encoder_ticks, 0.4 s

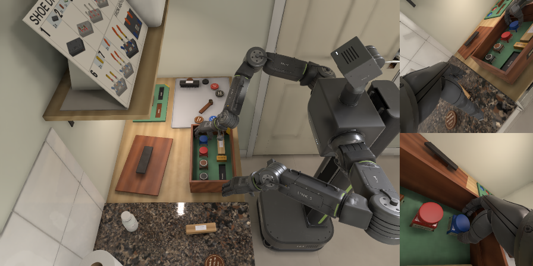R joints 106 16 -123 93 59 -69 109, 600 -64 60, 9 -4 -99, 94 -34 10, 45, tips 7 11 104, 22 68 106, 7 70 106, -8 35 49, -18 34 45. L joints -15 118 17 124 92 -43 36, 468 285 190, 0 0 -100, -97 25 0, 81, tips 13 10 103, 18 -89 104, 3 -90 105, -11 -90 102, -24 -88 86. Torso joints 733. Base. Camera 576 733 1088, 3 -63 -78, -100 -1 -3
3249,2226,648,3104,2714,1264,3293,45,7,11,104,22,68,106,7,70,106,-8,35,49,-18,34,45,1877,3390,2239,3458,3089,1560,2455,81,13,10,103,18,-89,104,3,-90,105,-11,-90,102,-24,-88,86,733,0,0,2048

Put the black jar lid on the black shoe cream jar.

3334,2288,668,3150,2777,1250,3224,50,12,8,105,20,70,105,6,71,106,-9,34,55,-18,34,47,1876,3392,2240,3458,3088,1561,2457,81,13,10,103,18,-89,104,3,-90,105,-11,-90,102,-24,-88,86,733,0,0,2048
